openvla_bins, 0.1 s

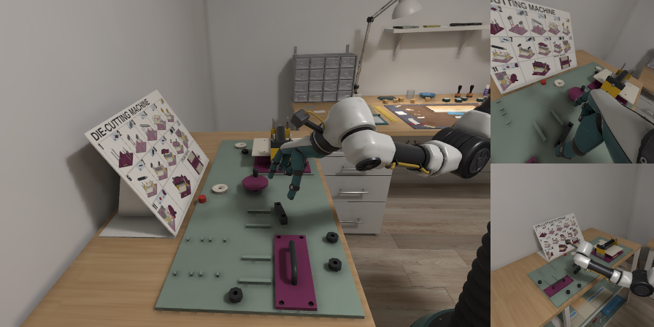R 85 47 694, -33 90 30, -38 -41 83, 57, tips 15 -3 124, 15 96 125, 7 43 74, -10 40 66, -22 39 59. Base. Camera 455, -4 -90 -44

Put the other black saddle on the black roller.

128 135 132 127 137 135 152 128 128 128 128 128 128 128 128 128 128 128 128 128 128 128 128 128 128
